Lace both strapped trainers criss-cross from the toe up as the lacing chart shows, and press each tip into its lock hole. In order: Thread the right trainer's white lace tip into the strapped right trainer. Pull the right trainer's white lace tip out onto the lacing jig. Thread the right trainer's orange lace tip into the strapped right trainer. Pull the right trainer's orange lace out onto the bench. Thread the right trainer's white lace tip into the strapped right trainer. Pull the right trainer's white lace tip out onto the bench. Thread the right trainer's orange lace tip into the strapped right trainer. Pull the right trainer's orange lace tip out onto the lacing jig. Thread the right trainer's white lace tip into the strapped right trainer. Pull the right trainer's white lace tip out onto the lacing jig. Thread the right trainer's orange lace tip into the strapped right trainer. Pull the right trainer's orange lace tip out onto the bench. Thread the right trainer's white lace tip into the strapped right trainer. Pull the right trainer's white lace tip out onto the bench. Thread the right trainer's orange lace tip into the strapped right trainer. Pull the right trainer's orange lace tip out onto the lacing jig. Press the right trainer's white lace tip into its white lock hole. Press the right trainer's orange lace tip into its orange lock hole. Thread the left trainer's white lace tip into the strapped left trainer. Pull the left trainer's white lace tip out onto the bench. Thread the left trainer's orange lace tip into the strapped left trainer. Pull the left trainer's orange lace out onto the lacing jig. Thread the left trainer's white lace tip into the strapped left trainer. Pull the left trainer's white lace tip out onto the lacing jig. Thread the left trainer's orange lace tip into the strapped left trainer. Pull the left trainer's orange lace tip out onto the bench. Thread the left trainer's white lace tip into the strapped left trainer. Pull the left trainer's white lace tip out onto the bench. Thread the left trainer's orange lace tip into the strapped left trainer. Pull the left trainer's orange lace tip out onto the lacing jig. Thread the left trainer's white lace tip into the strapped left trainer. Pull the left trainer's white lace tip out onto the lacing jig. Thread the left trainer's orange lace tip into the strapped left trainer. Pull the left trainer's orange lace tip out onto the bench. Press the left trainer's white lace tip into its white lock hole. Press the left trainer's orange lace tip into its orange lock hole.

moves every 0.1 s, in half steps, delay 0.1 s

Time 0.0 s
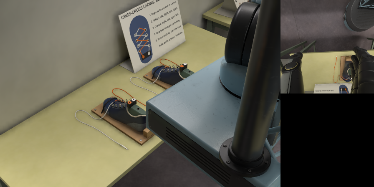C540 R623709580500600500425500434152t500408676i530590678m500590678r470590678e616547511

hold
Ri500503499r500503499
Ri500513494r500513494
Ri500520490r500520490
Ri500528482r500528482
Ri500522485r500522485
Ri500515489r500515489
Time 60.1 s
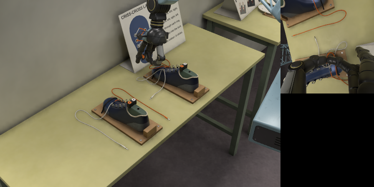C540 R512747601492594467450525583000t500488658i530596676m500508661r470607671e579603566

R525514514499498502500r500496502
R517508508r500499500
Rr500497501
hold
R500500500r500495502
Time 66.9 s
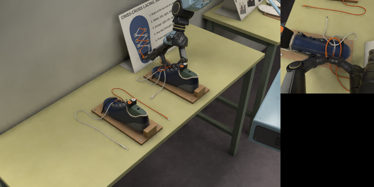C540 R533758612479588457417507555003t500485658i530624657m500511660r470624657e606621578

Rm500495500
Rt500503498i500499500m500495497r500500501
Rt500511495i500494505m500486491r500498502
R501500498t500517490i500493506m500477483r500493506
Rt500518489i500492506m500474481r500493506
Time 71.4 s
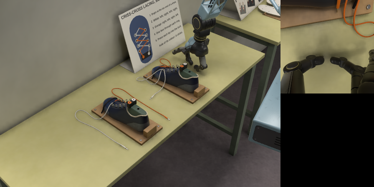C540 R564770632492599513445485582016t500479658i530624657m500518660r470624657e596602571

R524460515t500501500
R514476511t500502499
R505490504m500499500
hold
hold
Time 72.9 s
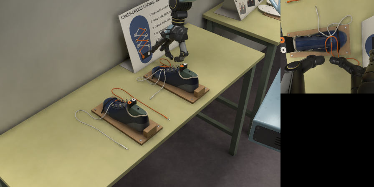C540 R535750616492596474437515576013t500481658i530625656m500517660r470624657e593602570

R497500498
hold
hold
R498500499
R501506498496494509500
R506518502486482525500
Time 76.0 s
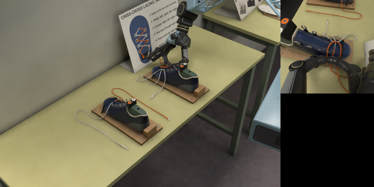C540 R535760614472580447416506554000t500489659i530623658m500507662r470622659e610632580

R515494516505502496500i500492506r500492506
R526492519514504491500i500492506r500492506
R536492525526508485500t500518487i500492505r500492505
R545496526538512479500i500492505r500492505
R556502529543518480500i500492505r500492505
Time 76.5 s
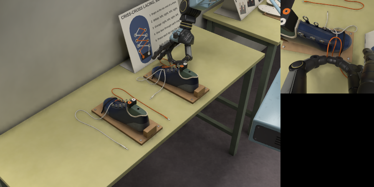C540 R541759620476588459419505558000t500490659i530611667m500507661r470610668e611625579

R561506528540524483500i500493504r500492505
R567512530538528486500i500494504r500492505
R567514530535530486500i500494504r500493504
R562516527534528488500i500494503
R555516524532526487500i500493504
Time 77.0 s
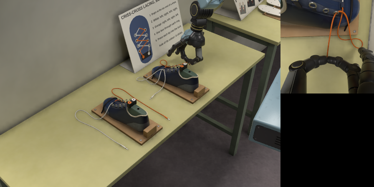C540 R558762629484599496435493575000t500490659i530602673m500507661r470599675e609603574

R533518512524520488500i500494503
R504520498514514491500r500499500
R481526486506506495500
R468528479r500499500
R471528478r500498501
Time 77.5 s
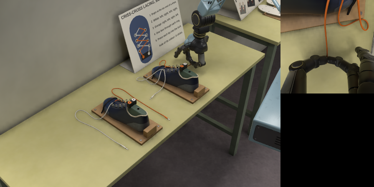C540 R561767630491599512444485582000t500490659i530595676m500507661r470596676e596599570

R479526484501500498500
R489520492
Rr500499500
Rm500471478
hold
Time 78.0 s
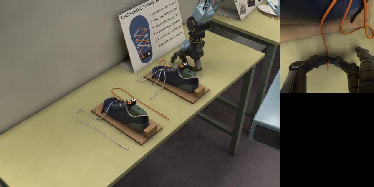C540 R557772627492599513444485582000t500490659i530595676m500507661r470594677e590602570

hold
Rt500515489i500502499m500474481r500503499
Rt500506494i500514493m500487490r500514493
Rt500495498i500523486m500503497r500526484
Rt500492500i500522486m500509499r500522486
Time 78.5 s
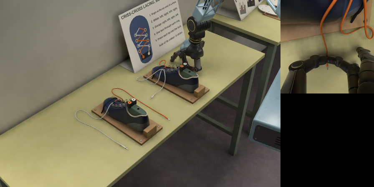C540 R557772627492599513444485582000t500489658i530602673m500507661r470602673e590602570

Rt500491500i500516489m500511499r500516489
Rt500492501i500511492m500509501r500509492
Rt500493501m500504500
Rm500500501r500503497
Rt500496502
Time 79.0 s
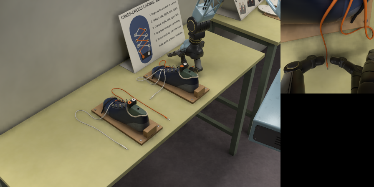C540 R557772627492599512444485582013t500481657i530624658m500517660r470623658e590602570

hold
R500488497500504500500
R496464495500510500500
R490438490500520500500t500500501
R484418485498530499500t500502500
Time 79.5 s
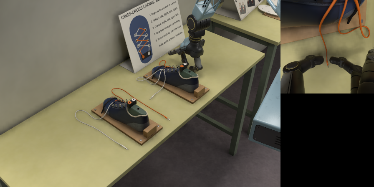C540 R557767626492599513448485584015t500478658i530623658m500517660r470625657e589599568

R478408479497540498500t500503500
R476400475497546498500
R473400470496552499500
R469406464494558498500
R461424458494564498500e436448429
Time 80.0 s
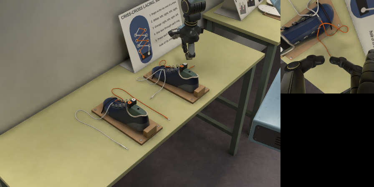C540 R551743620497599513486487598013t500481658i530623658m500516660r470625657e578579555

R451446448494574498500
R444468438496582499500
R436484432494588501500
R434496428494592501500
R434500425494594501500
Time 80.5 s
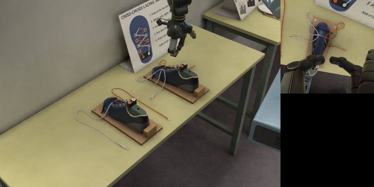C540 R538733605504600507554492584012t500481658i530623658m500516660r470625657e559571536

R433502422496594502500
R432502424498596503500
R435510426498592503500
R442526434499586502500
R452548444499578502500
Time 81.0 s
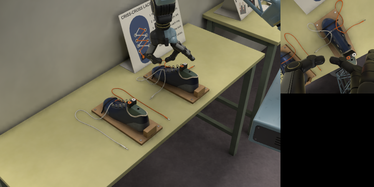C540 R521734585504600501599496514012t500481658i530623658m500516660r470625657e539573517

R460568453500568503500
R467584460500560503500
R471592466500554503500
R476590472500546503500
R482582477502536501500
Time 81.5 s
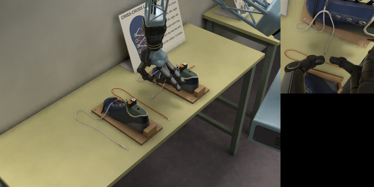C540 R511754574502600499590497457012t500481658i530623658m500516660r470625657e525588510

R489562484502524501500
R495532494
hold
R502498501
hold
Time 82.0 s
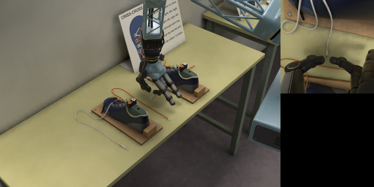C540 R509764571502600499583498444012t500481658i530623658m500516660r470625657e520598510

R502508501
R507524510
R510534513
R509534512
R505526506
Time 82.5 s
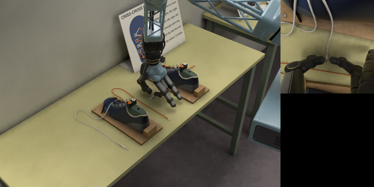C540 R510769573502600499583498444012t500481658i530623658m500516660r470625657e520602513

R503520502
R500514500
hold
R501508498500502500500
hold
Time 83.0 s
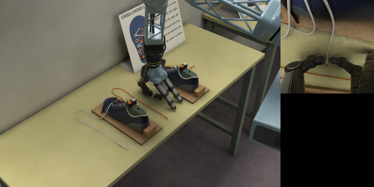C540 R511773574501600499583499444012t500482657i530623658m500516660r470625657e521605515

hold
Rt500502501m500497501
Rt500503501m500495501
Rm500495500
Rt500504500m500495500
Rm500495500
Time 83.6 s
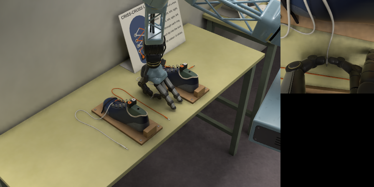C540 R511773574501600500583499444004t500484657i530623658m500512660r470625657e521605515

Rt500503501
Rt500503501m500497501
Rt500503501
Rt500501499i500500499m500496498r500498502
Rt500502499i500499501m500495498r500496504
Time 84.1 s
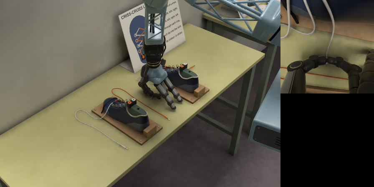C540 R511773574501600500583499444000t500487657i530623658m500508660r470625657e521605515

Ri500498501r500495504
Rt500503499i500499500m500494497r500494505
hold
Rt500504498i500495504m500493496r500495504
R497498498500498500500
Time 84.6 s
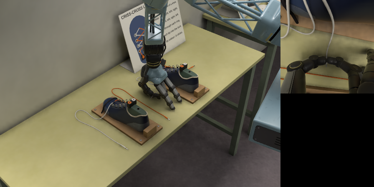C540 R511773574501600499583499444000t500487657i530620661m500508659r470619661e521605515

R488484496500496500500t500505498m500491496r500494504
R472466494502492501500i500494504m500490495r500494504
R458454493503486502500i500494504r500495504
R446450492504482501500t500507497i500492505m500489494r500494504
R436450492504480501500t500507496i500492505m500488493r500492505
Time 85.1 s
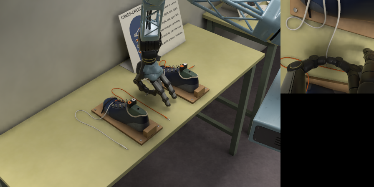C540 R504766573500600501587500450000t500487657i530612666m500507660r470613666e520601511

R432446491506480502500t500508496i500492505r500492505
R430446490506478502500i500492505m500487492r500492505
R432446491504478501500i500492504r500492505
R430448493504478501500i500492504r500493503
R440452497505472504500i500494503
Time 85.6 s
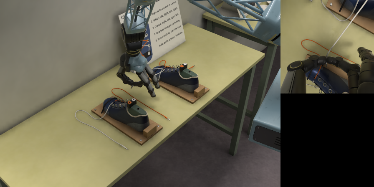C540 R487752571499600505595503468000t500487658i530600674m500507660r470601674e517594500

R458462503506462505500i500496502r500497501
R483472520508452506500t500510494m500484490r500498501
R509486534507438508500t500511493m500482488r500498501
R529498544506432509500m500481488r500499500
R540504547504436508500t500512493i500502499m500481487r500501499
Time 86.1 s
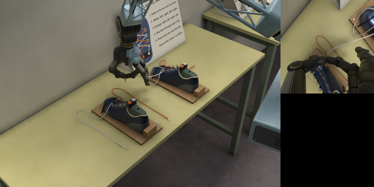C540 R480744575491599509599508511000t500487658i530595676m500507660r470596676e522587503

R540506543504442508500i500503498m500480486r500503499
R538506539503444510500t500513492i500504498m500479486r500504498
R540506537501444508500i500504498m500478485r500504499
R540506540500446510500t500514491r500502499
R540506537498446509500i500501500m500477484
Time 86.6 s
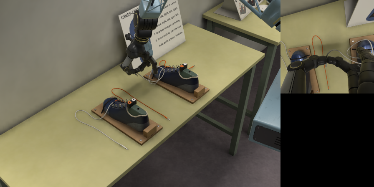C540 R490746586481598505579513560000t500487658i530599674m500507661r470600674e541583528

R541504538498444509500t500515490m500476483r500499500e595514594
R544502535497438510500
R545500536496434509500t500516490i500498501m500475482r500499501
R549500534494426511500
R553498532493414510500t500517489i500497501m500474480r500498501
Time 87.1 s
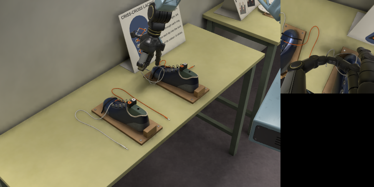C540 R501746595475596490534518592000t500488658i530599674m500507661r470599674e564586550

R561498528491410508500t500518488i500497501m500473479r500497501
R560498520490414507500
R554504511491426506500i500498501m500472479r500498501
R546508505492444504500
R536510499494464501500
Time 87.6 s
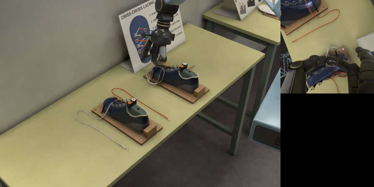C540 R516746600484593468462524589000t500488658i530596676m500507661r470596676e581596564

R518504499497484500500
hold
R498500499i500499501m500473480r500498501
Rt500514491i500496502m500478484r500496502
Rt500511494i500494502m500483489r500494502
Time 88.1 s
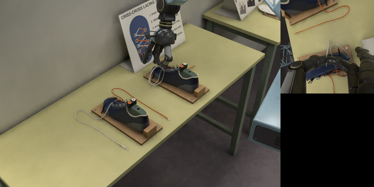C540 R519747600487593465452525584000t500488658i530595676m500507661r470595676e583599566

Rt500509495i500497501m500485491r500497501
R504500501i500501500r500500499
R520504507t500509494i500503499r500503499
R533508512
R536510515
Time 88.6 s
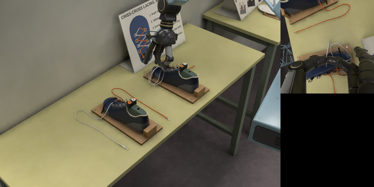C540 R522748601487593465452525584000t500488659i530593677m500507661r470593677e583599566

R529512512
R520514507
R510514503i500501499r500501500
R504508501
R502502501
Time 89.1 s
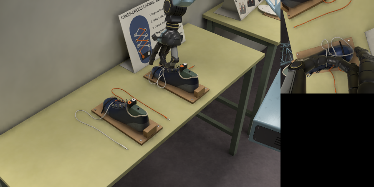C540 R527751603487593465452525584000t500488659i530593677m500507661r470594677e587601568

hold
hold
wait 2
R506502502
R512504504
R517506508
